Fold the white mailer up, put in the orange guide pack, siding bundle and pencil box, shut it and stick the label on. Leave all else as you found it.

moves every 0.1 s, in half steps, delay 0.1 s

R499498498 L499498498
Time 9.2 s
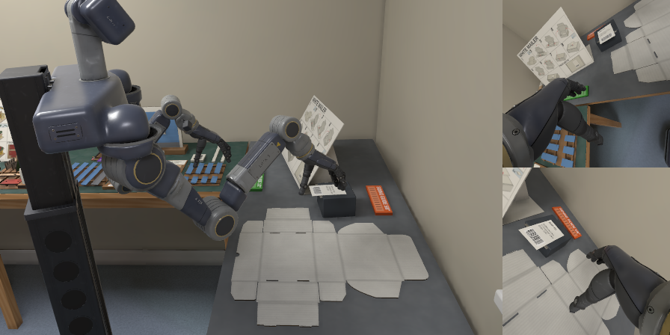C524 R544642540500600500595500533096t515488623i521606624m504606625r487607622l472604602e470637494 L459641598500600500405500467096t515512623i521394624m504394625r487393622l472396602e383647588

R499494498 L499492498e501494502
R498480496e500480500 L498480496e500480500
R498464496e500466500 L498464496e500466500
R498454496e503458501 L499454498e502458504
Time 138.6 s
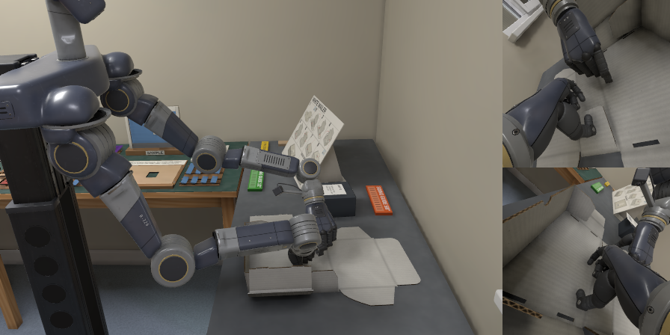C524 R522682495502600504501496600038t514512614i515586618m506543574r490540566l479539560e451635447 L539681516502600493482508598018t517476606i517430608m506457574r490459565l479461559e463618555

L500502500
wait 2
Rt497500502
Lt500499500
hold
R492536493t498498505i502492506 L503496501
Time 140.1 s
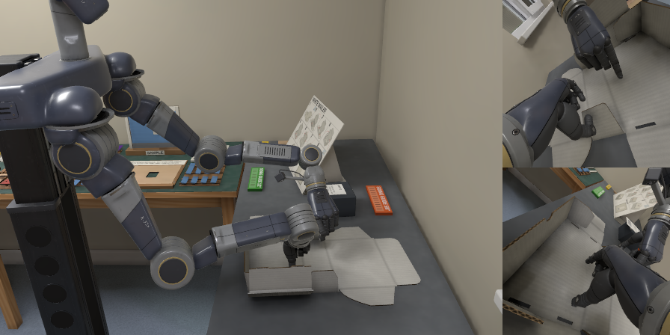C524 R517677496500600502500498600062t515493625i516597626m506543574r490540566l479539560e448637447 L541672524504600494484507599018t516476607i517430608m506457574r490459566l479461559e462619560

R476500505t500499500 L500500513507510483500
R476498505 L500500513508512485500
R475498503500498500500i500501500 L499498516507510486500
R479502503t500496499i500504499 L499500516506508488500
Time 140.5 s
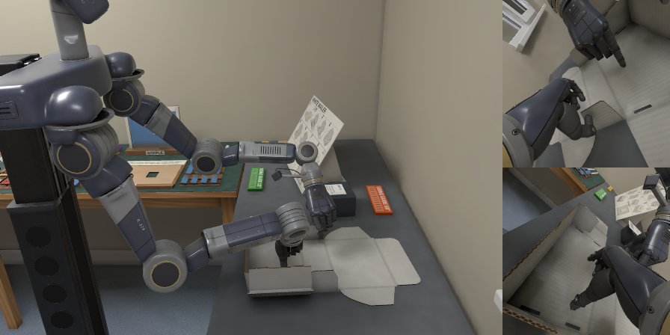C524 R512677497500600502499498600065t515492624i515601625m506543574r490540566l479539560e444639447 L542672528515599498492503600018t516476607i517430608m506457574r490459566l479461559e459622562

R486510502i500504499 L498500514505506491500
R494514501i500503499 L499500516t501493500i500508500
R496518500 L499500516t501495499i500502499
R497520499 L500500513t501493497i501507497m500500498r500500498l500500499
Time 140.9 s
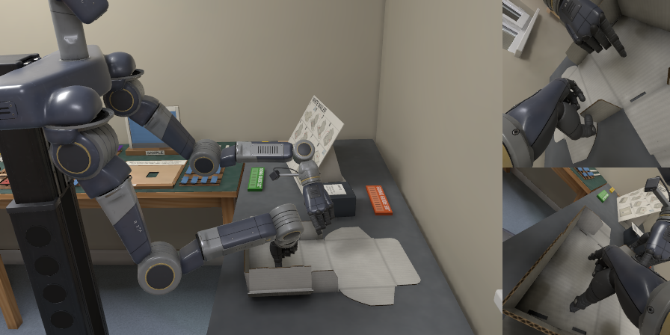C524 R510679497500600502499498600071t515488623i515605624m506543574r490540566l479539560e442639447 L542672531520598500496501600013t517473607i517434608m506457574r490459566l479461559e458623563

R498522501 L497500512t500499500i500505500m500499500r500501500l501500500
R498524501 L497500512t500500501i500504501m500500501
R497528499 L499500512t500500501i500503501m500500501r500500501l500500501
R496532497 L500500509t500497500
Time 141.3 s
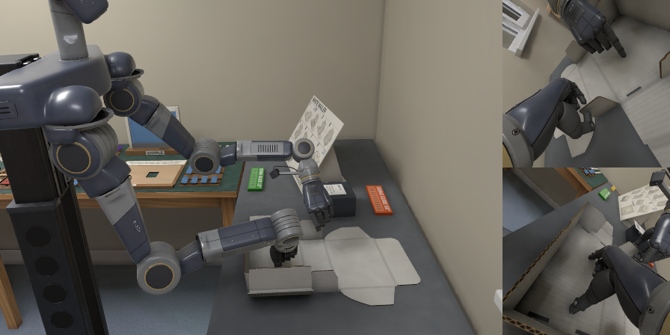C524 R510682498501600501499499600074t515485622i515606624m506543574r490540566l479539560e442639447 L542672534520598500496501600008t517470606i518438608m506456574r490460566l479461559e458622564

Rt500504501 L502502504i500501500
Lt501493497i501508497m500500498r500500498l500500498
Rt500505502 Lt500499500i500501500m500500501r500500499l501500500
Rt500506502 Lt500499501i500504501m500500501
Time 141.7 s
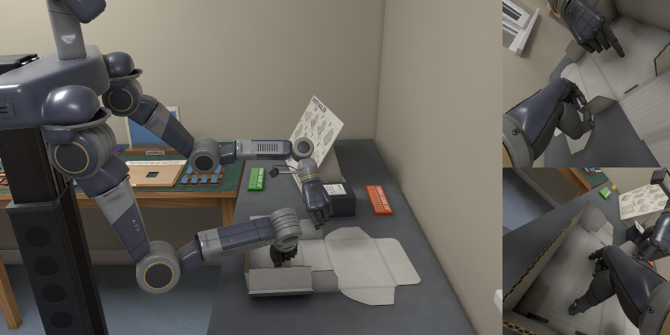C524 R510682498501600501499499600075t516484622i515606624m506543574r490540566l479539560e442639447 L542672535520598500496501600000t518465605i519443606m506456573r490460565l479461559e459622564

Rt500507502 Lt500503501i500503502r500500501l500500501
Rt499508502
Lt500501500i500503499
Rt499509503 Lt500493497i501505496m500500498r500500498l500500499
